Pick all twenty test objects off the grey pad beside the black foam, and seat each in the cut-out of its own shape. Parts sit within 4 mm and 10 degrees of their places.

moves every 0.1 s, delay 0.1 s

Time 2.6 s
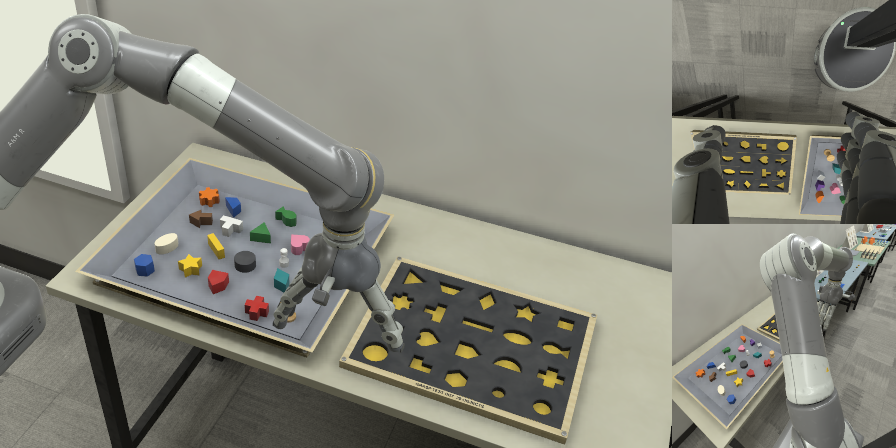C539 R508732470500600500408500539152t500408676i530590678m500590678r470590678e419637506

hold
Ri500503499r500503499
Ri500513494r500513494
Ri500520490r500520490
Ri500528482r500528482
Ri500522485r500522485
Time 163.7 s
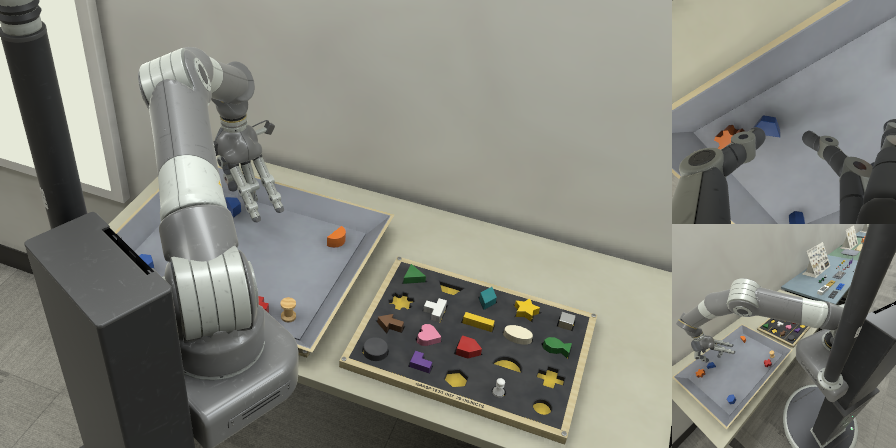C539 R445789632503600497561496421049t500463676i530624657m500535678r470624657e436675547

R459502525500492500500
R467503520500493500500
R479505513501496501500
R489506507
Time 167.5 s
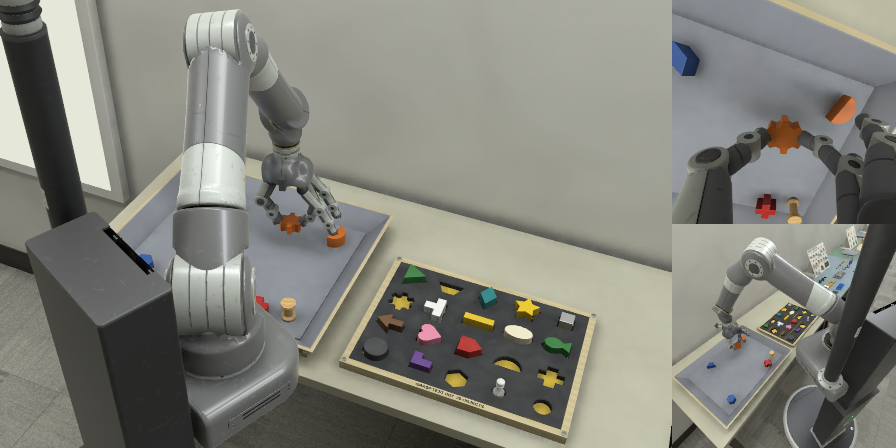C539 R486787599503600500600497493036t500469676i530600674m500528678r470601674e465645534

R550500465500483500500
R549500464500483500500
R549499464499483500500
R549500465499483500500
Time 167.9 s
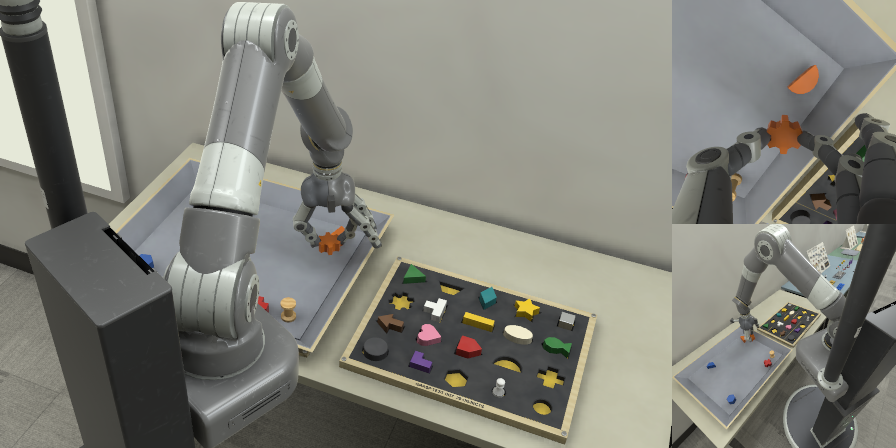C539 R508788582503600501598497521036t500469676i530600674m500528678r470601674e481640526

R550500465499482500500
R549500465500483500500
R546501467500484500500
R541504471500486500500
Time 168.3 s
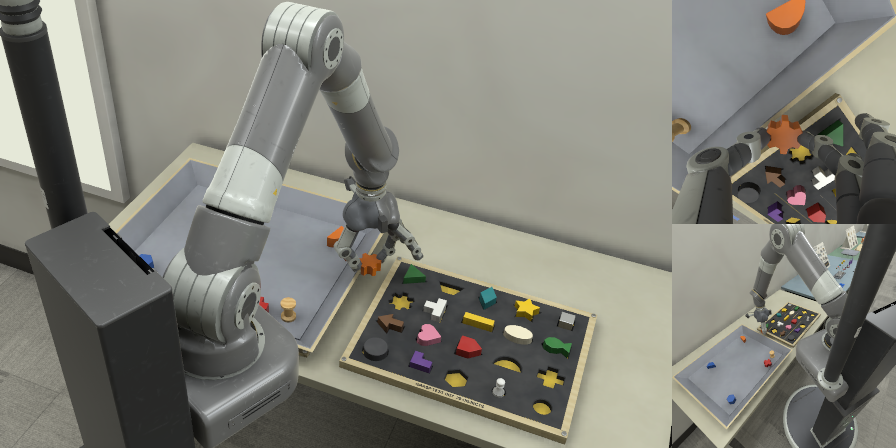C539 R530788566503600502589497546036t500469676i530600674m500528678r470601674e498638517

R530510478500489500500
R520514485500493500500
R511514492500497499500
R504513497500499499500t500504499m500494499
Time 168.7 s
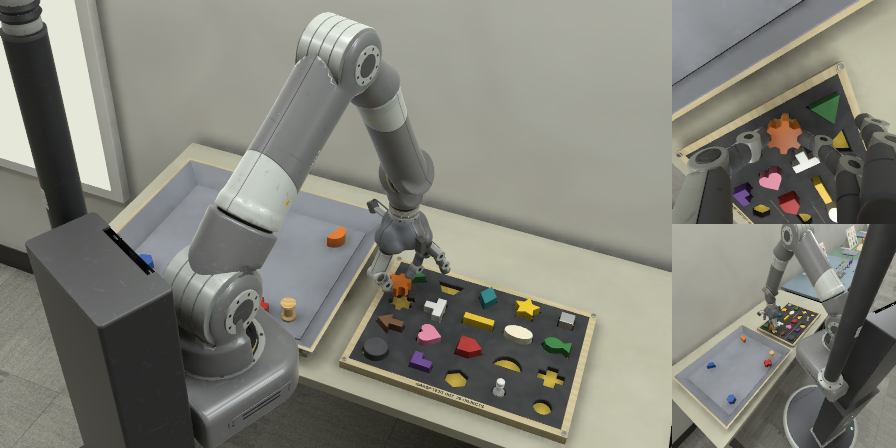C539 R541792557502600502580497559036t500469676i530600674m500528678r470601674e507641514

R501509499i500502499r500501499
R501504500t500503499i500505498m500496499r500504498
R500502500500500500500i500507496r500506496
Ri500506496r500507496
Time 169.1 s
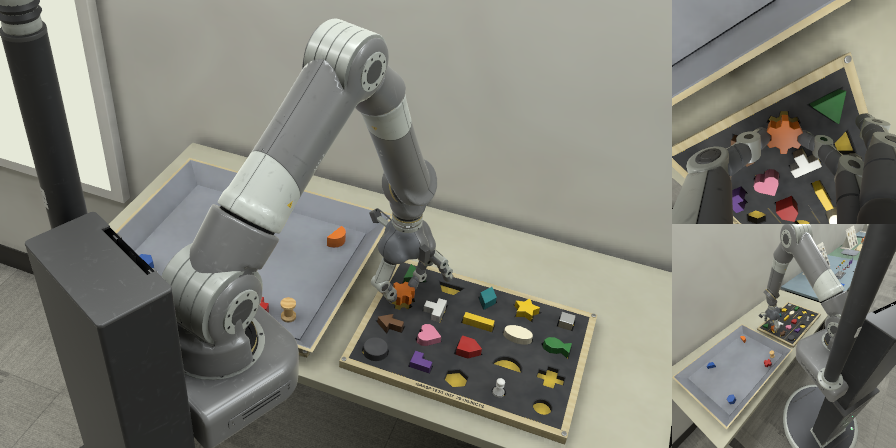C539 R542796557503600502580496560036t500469676i530603672m500529678r470603673e508642515

Ri500505497m500495499
hold
Rr500502498
hold
hold
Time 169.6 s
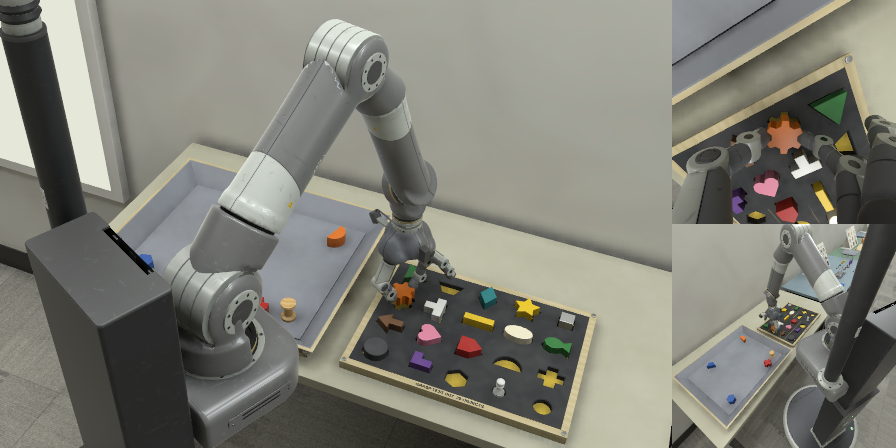C539 R542796557503600502580496560036t500469676i530609669m500529678r470609669e508642515

R500501500500499500500
R500503500
R500505500i500501499r500501500
R500506500
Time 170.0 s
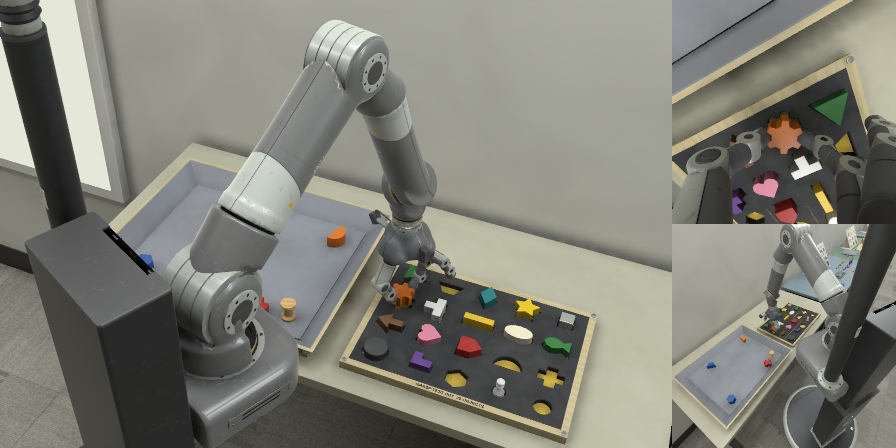C539 R542797557503600502580497561036t500469676i530609669m500529678r470610668e508643516

R500506500
R500505500
R500503500
R500502500
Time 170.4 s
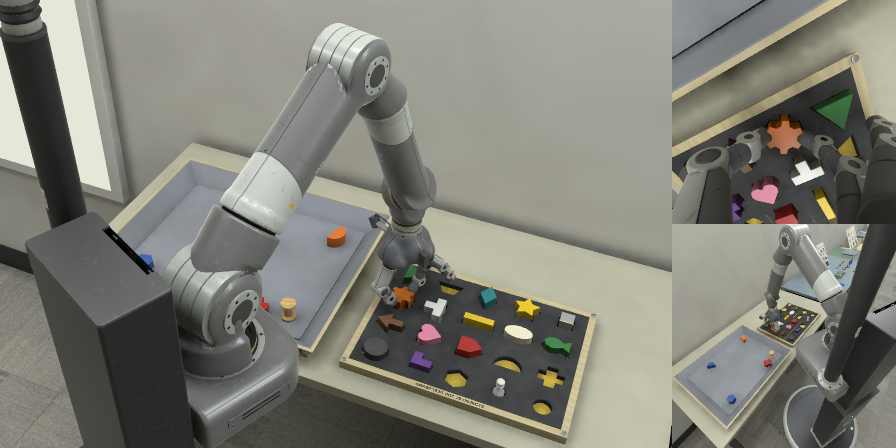C539 R542799557503600502580497560036t500469676i530610668m500529678r470611668e509645517

hold
hold
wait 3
Rt500501499m500497499
R500501500t500501500m500499500
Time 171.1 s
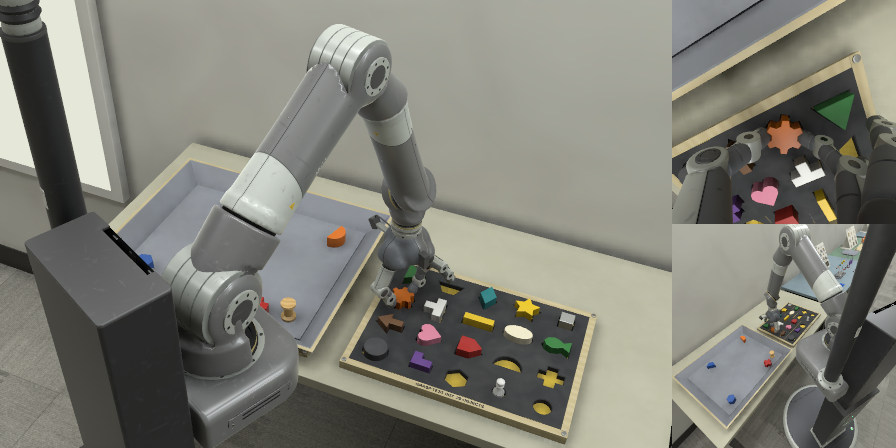C539 R542800557503600502580497560036t500469676i530610668m500529678r470611668e509645517

Rt500498500m500502500
Rt500497500m500503500
R500499500t500495500m500504500
R500495500t500494501i500504497m500505500r500504497
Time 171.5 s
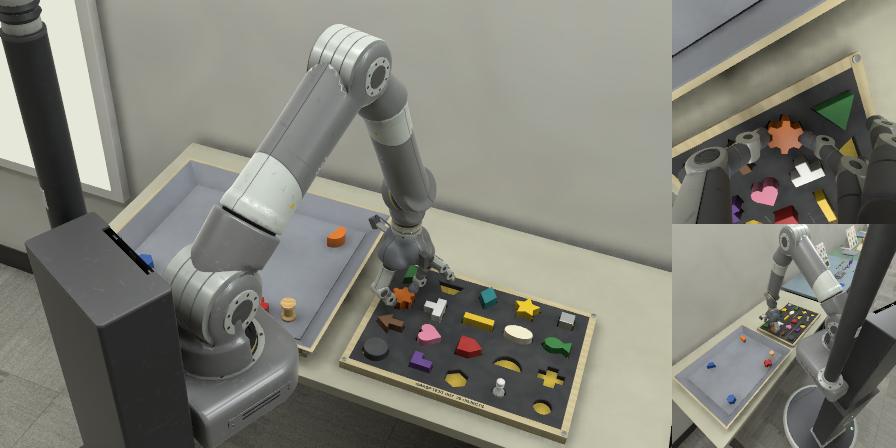C539 R542800557503600502580497560041t500468675i530610668m500532678r470611668e509645517

R498487500i500509494r500509494
R495480500t500497500i500511492m500502499r500511492
R486478501i500509493r500509493
R474481503500501500500i500506495r500505495
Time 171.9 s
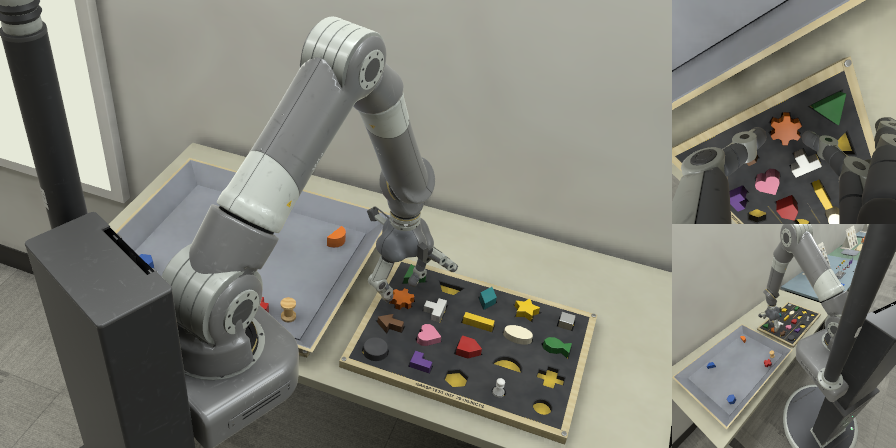C539 R539792557503600502580496560048t500463676i530621660m500535678r470621660e505639514

R460488505500502500500r500503497
R449495506499503500500i500502498r500504496
R443498508499503500500
R439500508500504501500
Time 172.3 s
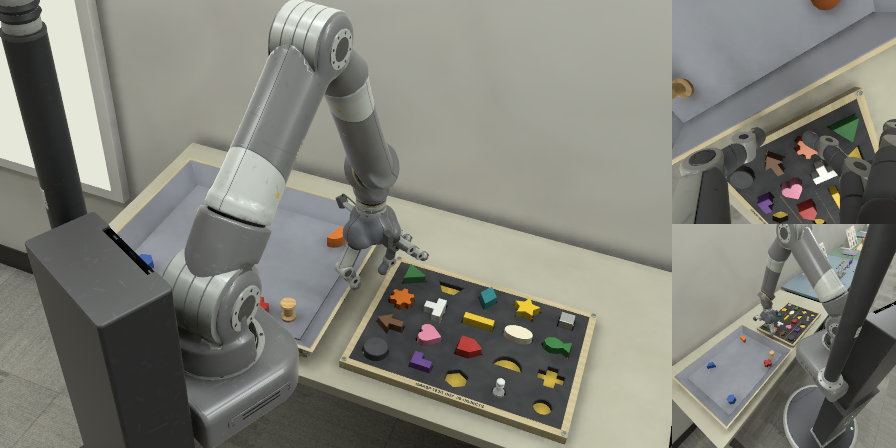C539 R518789561503600502582496557049t500463676i530624658m500535678r470621660e491634517

R438500507500504500500
R438500507500503500500
R438500508500503500500
R438500508500503501500
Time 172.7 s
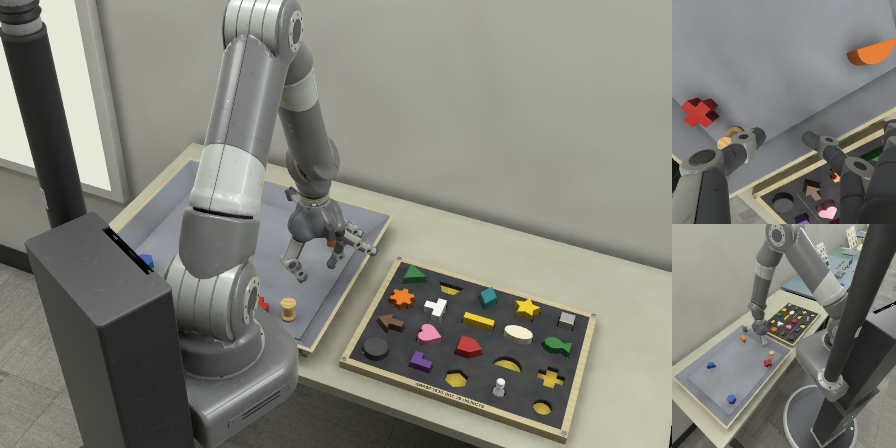C539 R490789565504600502585496552049t500463676i530624657m500535678r470621660e473632520

R438500507500503501500
R438500507500503500500
R438500508500503500500
R438500508500503501500
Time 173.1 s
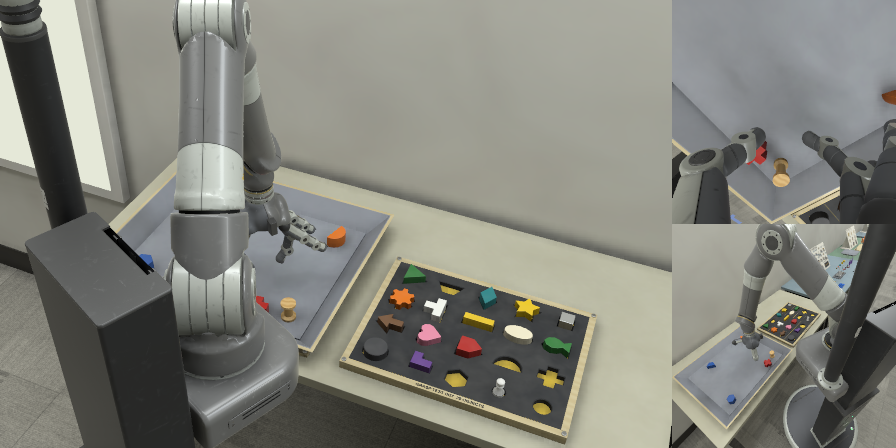C539 R462789569503600502588496548049t500463676i530624657m500535678r470621660e454632522

R439500507500503501500
R438500507500503500500
R438500507500503500500e465508497
R438500508500503500500e468509497
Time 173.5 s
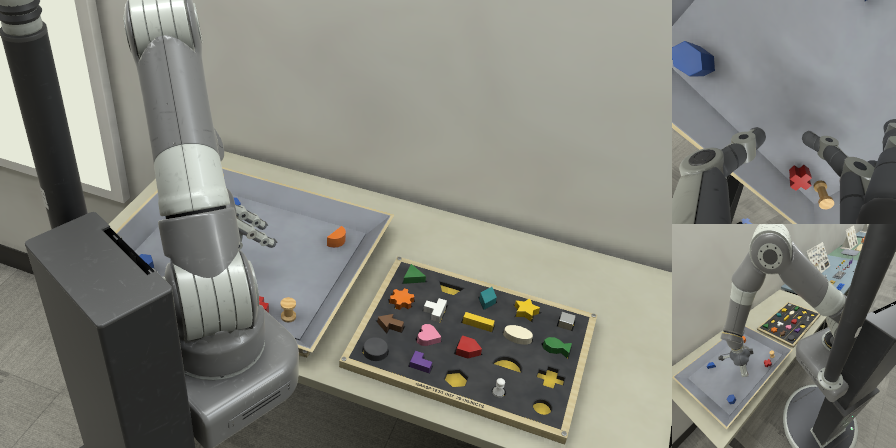C539 R434789573503600501590496543049t500463676i530624657m500535678r470621660e437635521

R440500508500503500500e467511496
R442500507500503501500e468511495
R449501505500503501500e473511496
R460502504
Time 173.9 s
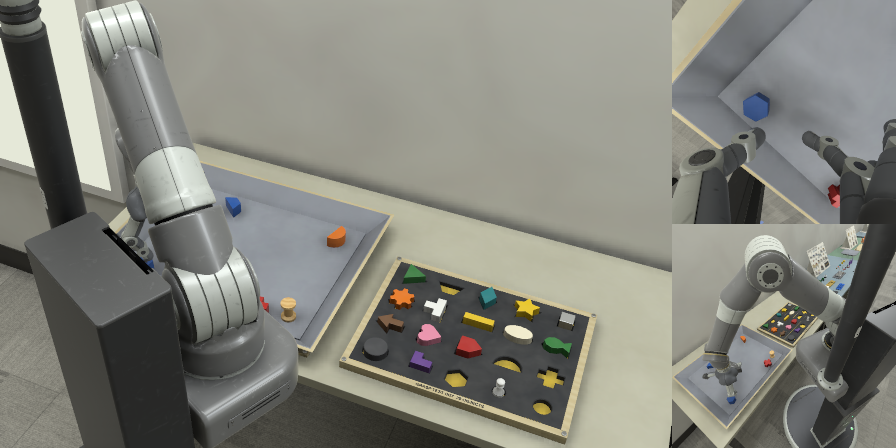C539 R409789577504600501592496538049t500463676i530624657m500535678r470621660e423640520

R474504503501501500500
R486505502
R495505500500500501500
R499502501
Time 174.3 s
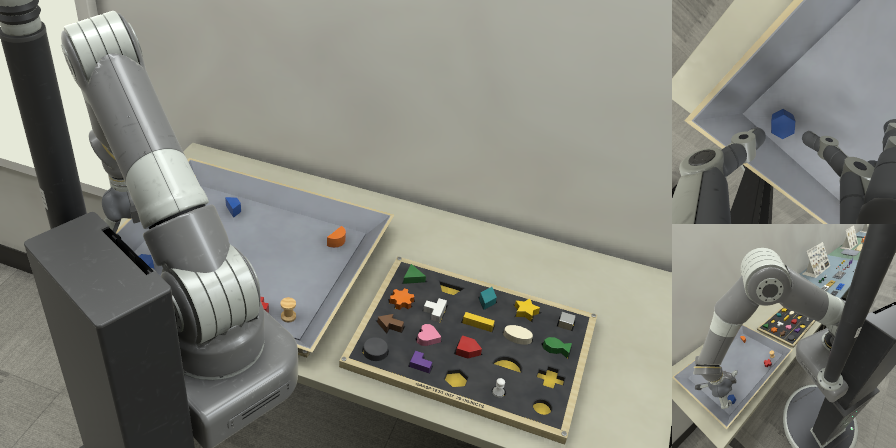C539 R401791578504600501593496537049t500463676i530624657m500535678r470621660e418644520

hold
hold
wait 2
R501503500
R500507499
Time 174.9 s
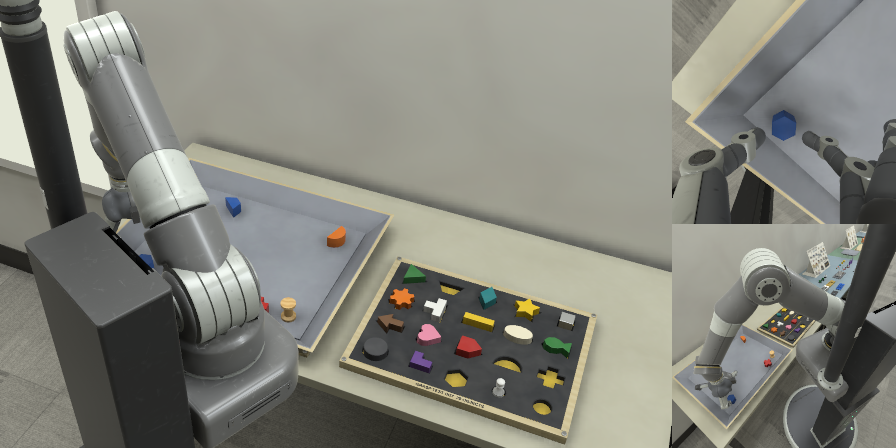C539 R401791578503600501593497537049t500463676i530624657m500535678r470621660e418644520

R500512500500499500500
R501515500t500504500m500497500r500504497
R501513500m500496500
R501509500t500505500
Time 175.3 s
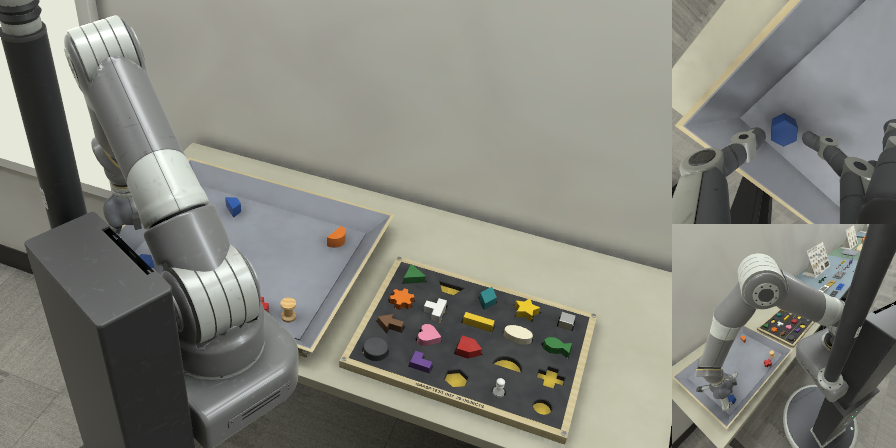C539 R401797578503600501592497538047t500464676i530624657m500534678r470623659e417648523

Rt500504500m500496500
Rt500504500m500496500
Rt500504500
Rt500504500m500496500
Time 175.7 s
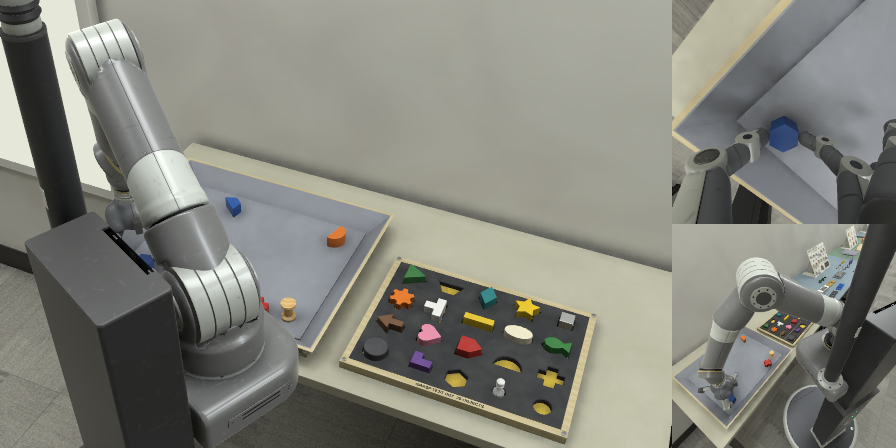C539 R402798578503600501592497538037t500469676i530624657m500529678r470625657e417648523

R500498500t500499500m500501500
R500494500t500502499i500498502m500496499r500498502
R500486499t500504499i500493506m500493498r500493506
R501479499
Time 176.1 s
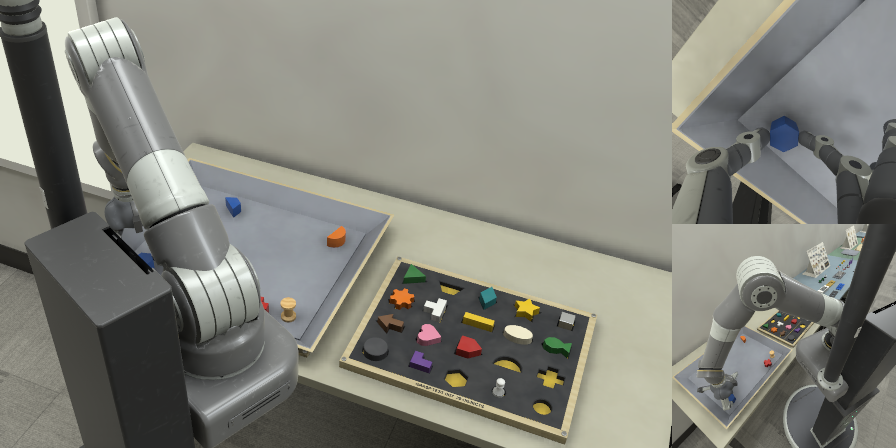C539 R401795578503600501592497538035t500470675i530622659m500528677r470623659e418646522

R507475497i500492506r500492506
R515475494t500504499i500492506r500492506
R530481488500499500500i500492506r500492506
R544489482500498500500i500492505r500492505
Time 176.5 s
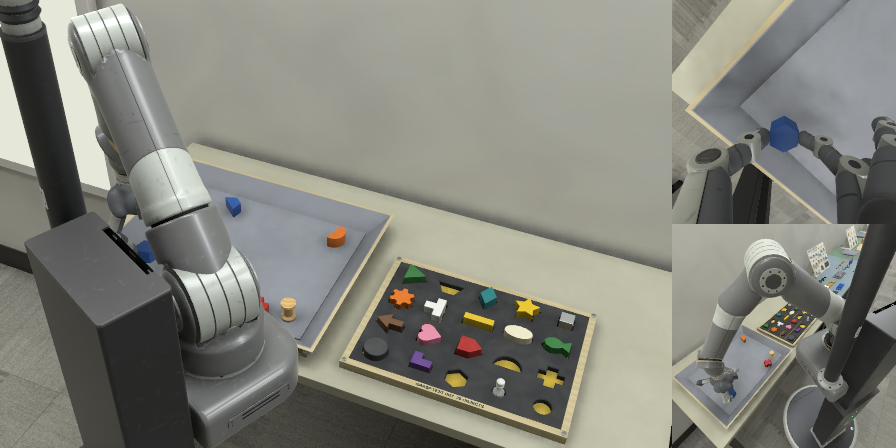C539 R409785575503600502592497539034t500470676i530613666m500528677r470613666e424637517

R556496477499497500500i500492505r500492505
R564499474499497500500i500493504
R568500472500497500500i500493504r500494504
R569500471500497499500
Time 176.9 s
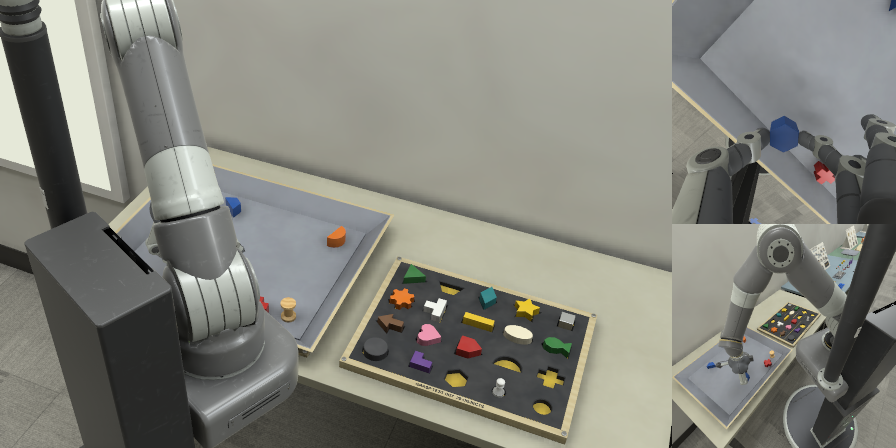C539 R436784563502600502590497543034t500470675i530604672m500528677r470605671e439629514

R569500471499497499500
R568500472
R565499473500498500500i500499501r500500499
R561499474500497500500
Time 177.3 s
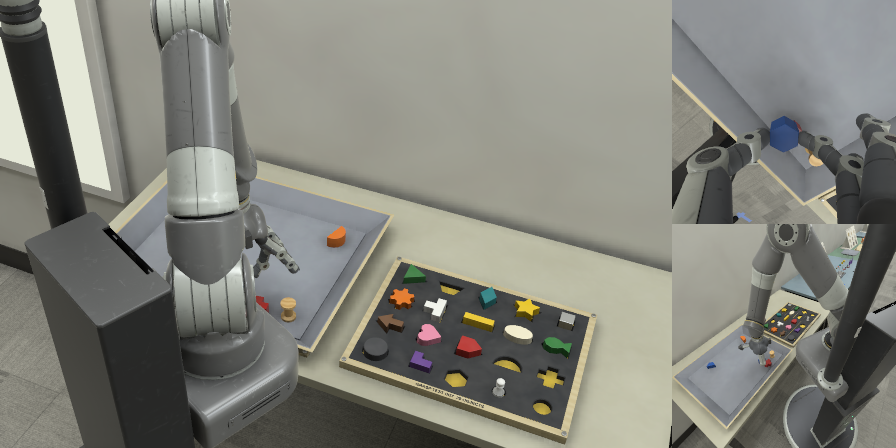C539 R466784550502600502588497547034t500470675i530601673m500528677r470602674e458624511

R559500475499497499500
R559500476499498499500i500499500r500498501e528498494
R561500475500498499500e525499494
R566500473500497499500e528500494
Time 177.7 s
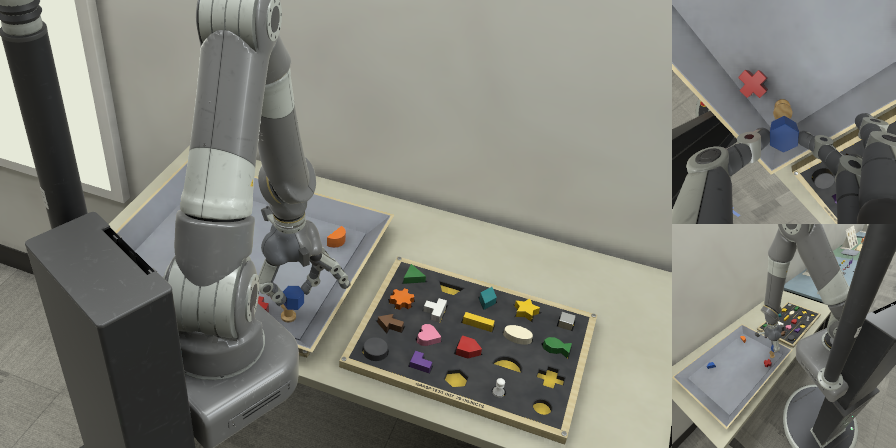C539 R492784538503600502586497551034t500470675i530600674m500528677r470601673e474622507

R567500472499497500500e529502495
R564500473499497500500e529504495
R561500475500497499500e532504492
R562500474500497499500
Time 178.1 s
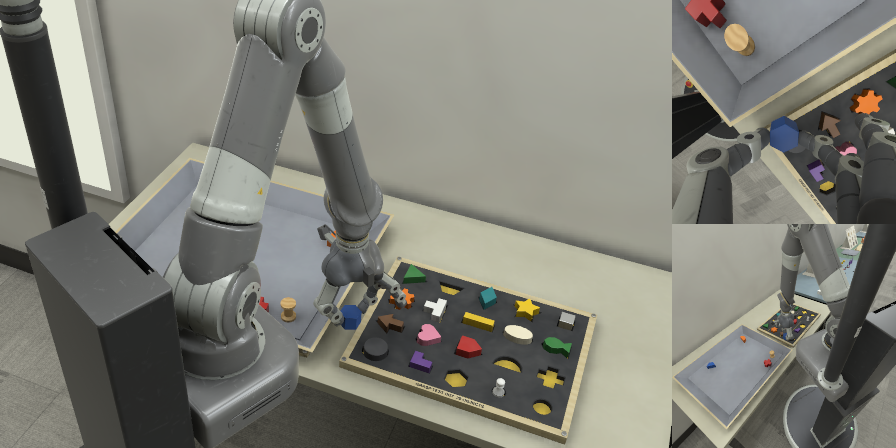C539 R521784525502600502584497554034t500470675i530600674m500528677r470600674e488623503

R565500473500497499500
R566500473500497499500
R565500473500497499500
R558504476
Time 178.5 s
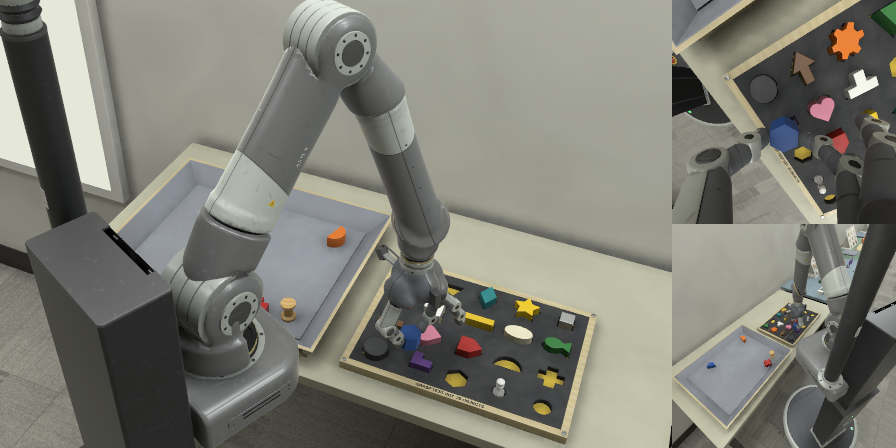C539 R549784512502600502581497559034t500470675i530600674m500528677r470600674e506627495

R549508480500499499500
R533512487500498499500
R518516492
R508516497
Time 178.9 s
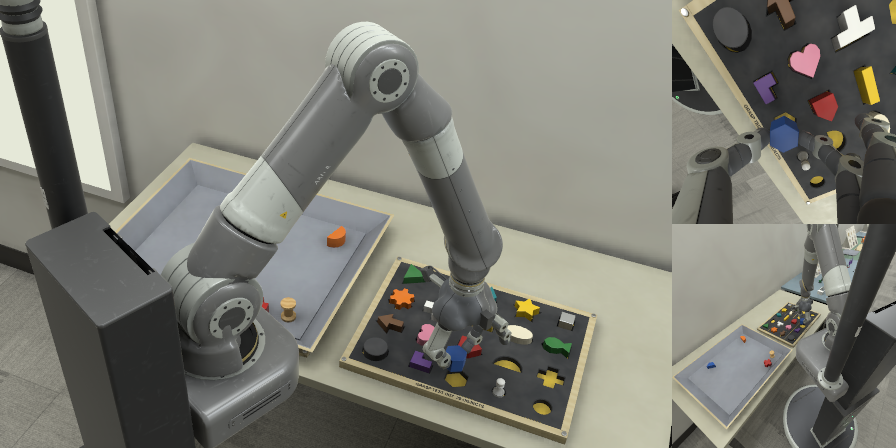C539 R565790505502600502580497560034t500470675i530600674m500528677r470600674e518634492

R502514500
R500509500
R499504500
R500501500
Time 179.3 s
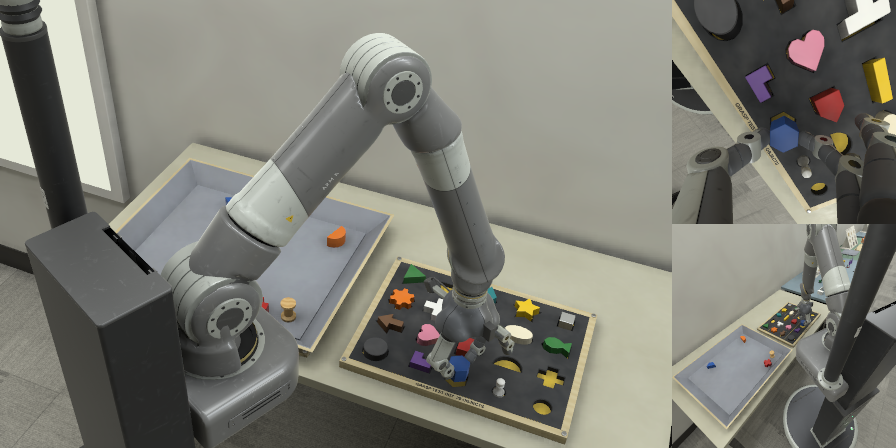C539 R566794505503600502580496560034t500470675i530600674m500528677r470600674e521637492

R500501500
hold
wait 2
R500501500
R500504500
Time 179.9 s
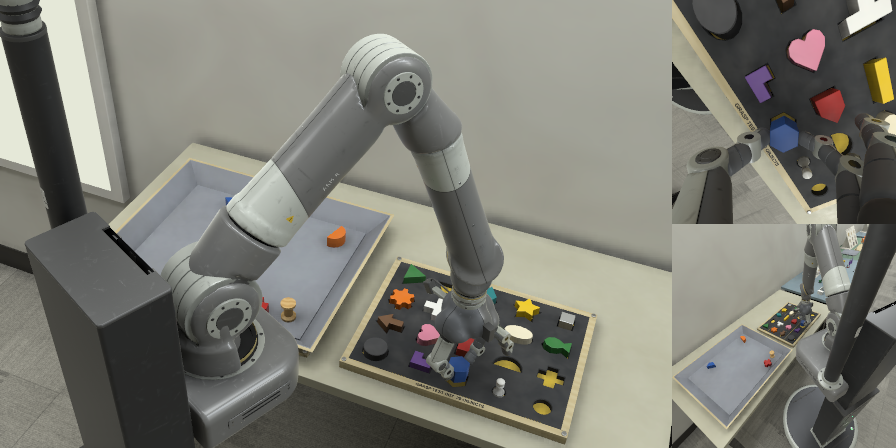C539 R566795505503600503580496560034t500470675i530600674m500528677r470600674e521637493

R500506499
R500507499
R500507500
R500507501
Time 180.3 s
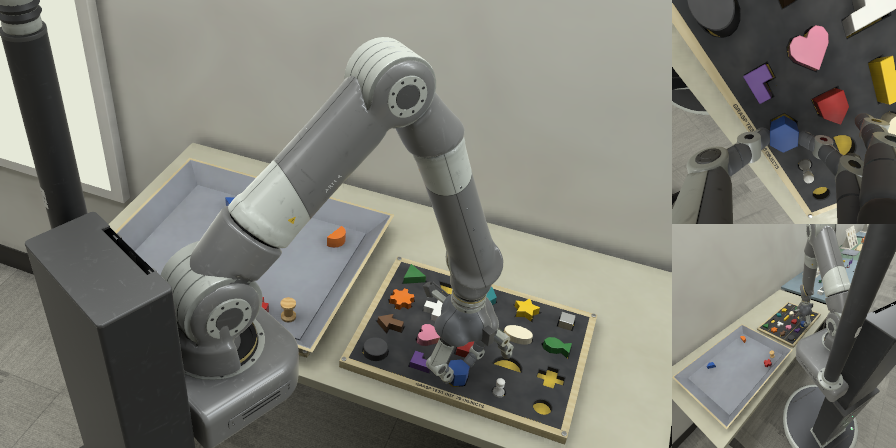C539 R566797504503600502580496560034t500470675i530600674m500528677r470600674e523639493

R500505500
hold
hold
R499500500
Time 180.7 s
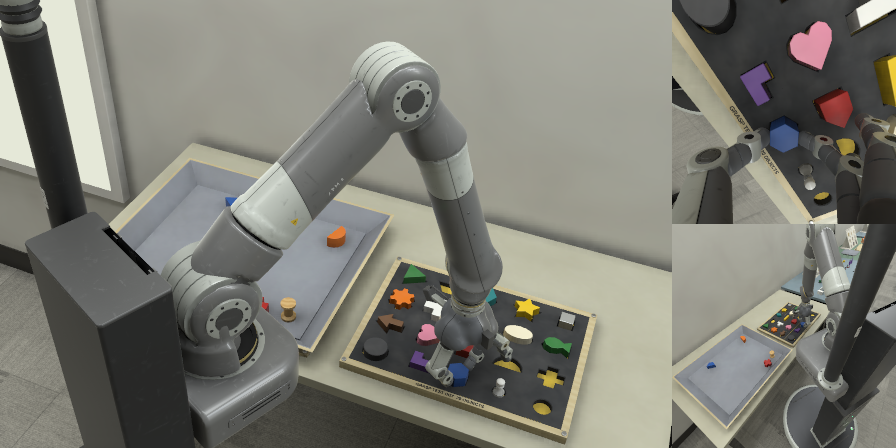C539 R566799504503600503580496560034t500470675i530600674m500528677r470600674e524640493

hold
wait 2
R500500500t500502499m500497499
R500501500t500501500m500499500
Rt500498500m500502500
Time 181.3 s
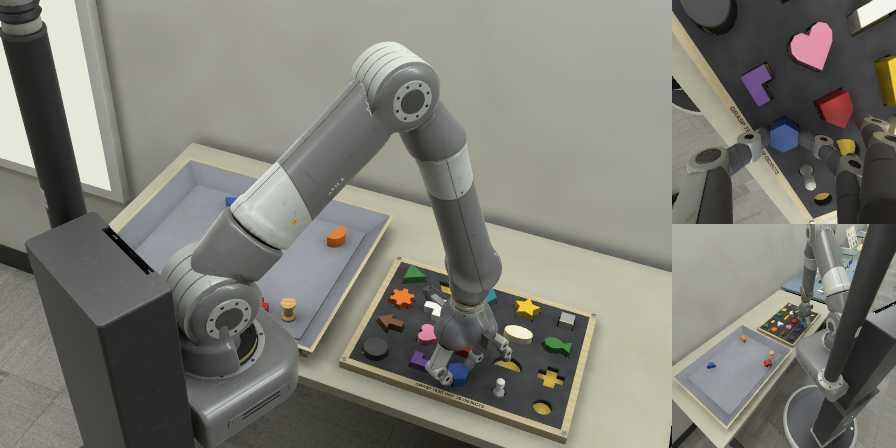C539 R566799504503600503580496560035t500470675i530600674m500528677r470600674e524640493

Rt500497500m500503500
R500497500t500496500m500504500
R500494500
R499487501t500497500i500512493r500512493
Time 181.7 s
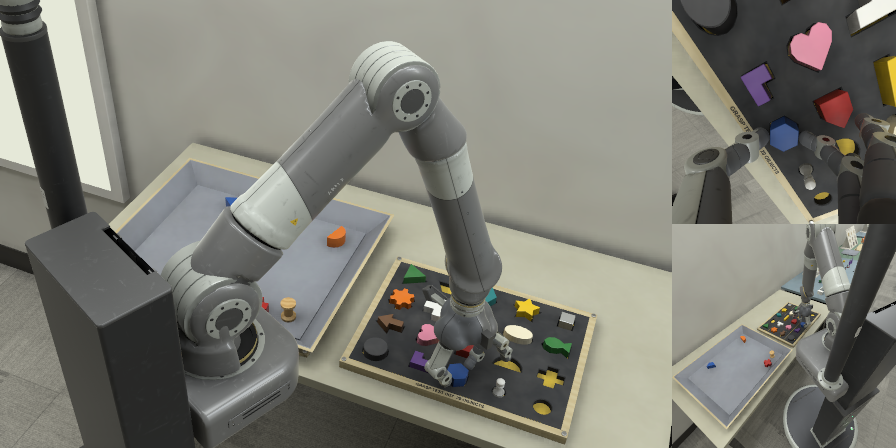C539 R566798504503600503580496560042t500467676i530600674m500532678r470600674e523639493

R496481502i500516490r500518489
R488481506i500516490r500518488
R478484510499501501500t500499500i500513490m500501500r500514490
R466491516i500510492r500509493
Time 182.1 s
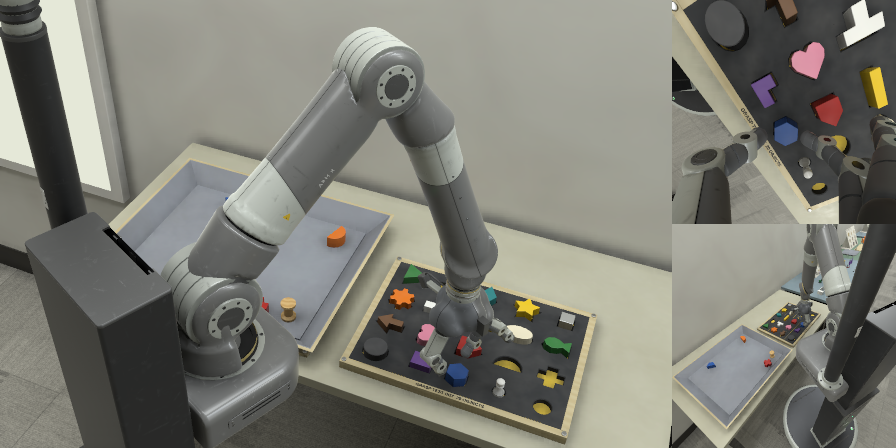C539 R560790507503600502580496560044t500465676i530617663m500533678r470618662e515633494

R456497522500501500500i500507494r500506495
R450499524500502500500
R447499524i500502498
R445500525500501500500r500502498
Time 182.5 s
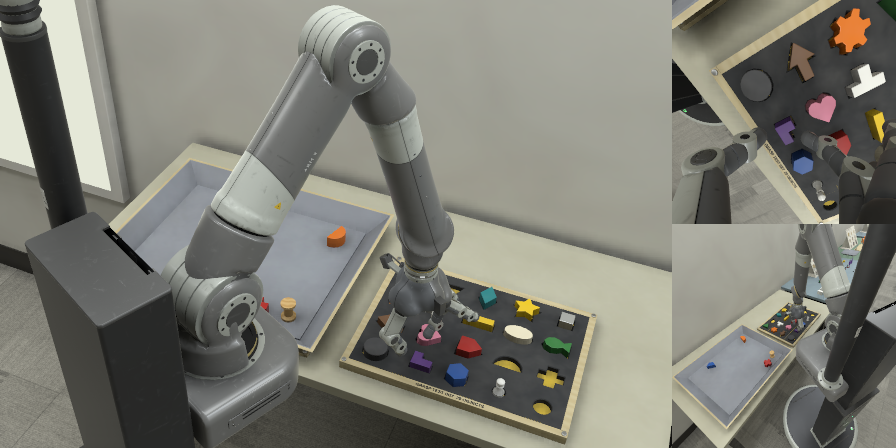C539 R539789518503600502581496558045t500465676i530624657m500533678r470623659e503629501

R445501524500502500500
R445500523r500503497
R445500522500501501500
R445500521500501501500
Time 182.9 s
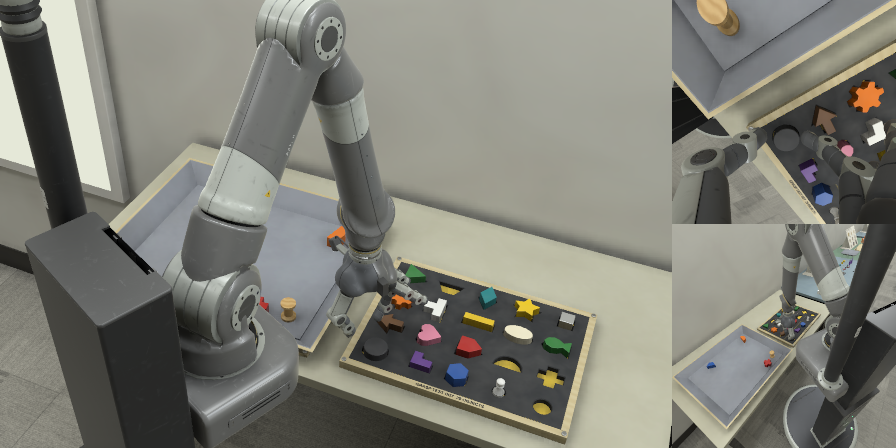C539 R515789529503600502583496556045t500465676i530624657m500533678r470622659e487627509

R444500521500501500500
R444500521500501500500
R443500520500501501500
R445500519500502501500
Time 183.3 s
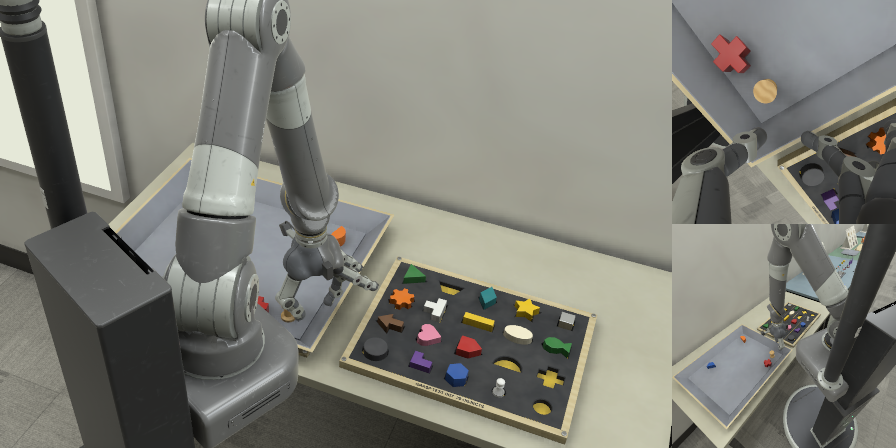C539 R490789539503600502584496554045t500465676i530624657m500533678r470622659e468626514

R447500517
R453501514e461504502
R462503512500501500500
R476505508
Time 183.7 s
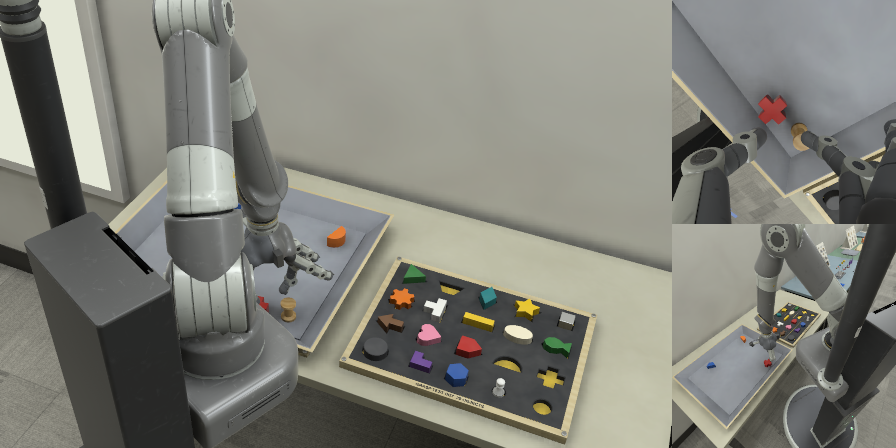C539 R469790546504600501585496552045t500465676i530624657m500533678r470622659e450628516

R488506504501500501500
R496505501
R499502500
hold
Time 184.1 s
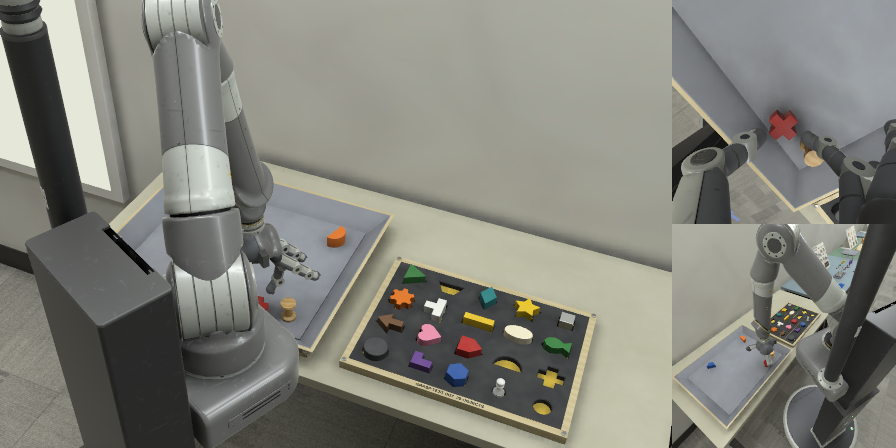C539 R466792548503600502585496552045t500465676i530624657m500533678r470622659e449630518

hold
R501500500
hold
hold
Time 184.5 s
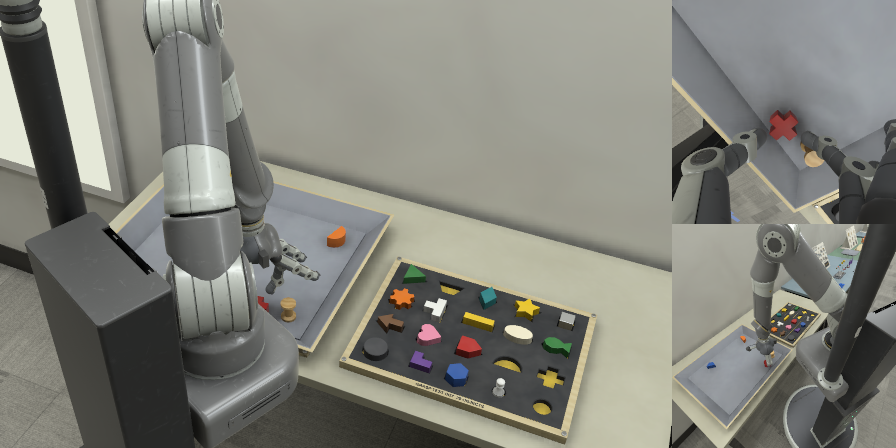C539 R466792548503600502585497552045t500465676i530624657m500533678r470622659e449629518

R500503500
R500506500
R500511501
R500515501t500504500m500497500r500503497
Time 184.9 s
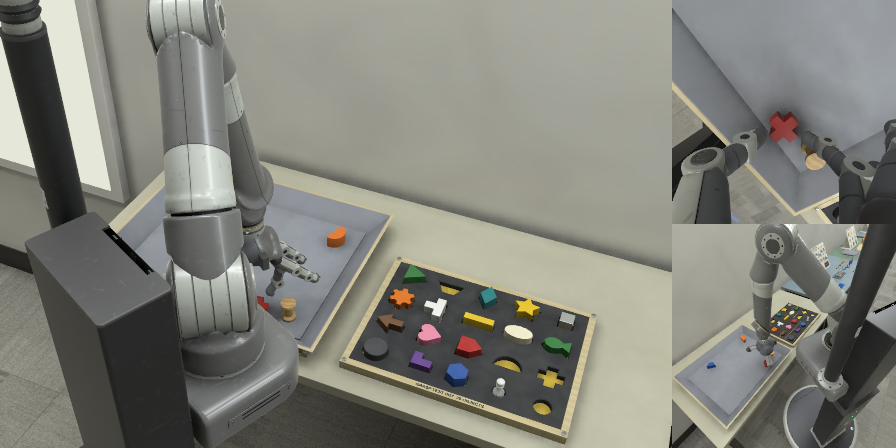C539 R466795548503600502585496552045t500465676i530624657m500533678r470622659e450631520

R501514500m500496500
R501509499t500505500
R500504499t500504500m500496500r500503497
Rt500504500m500496500
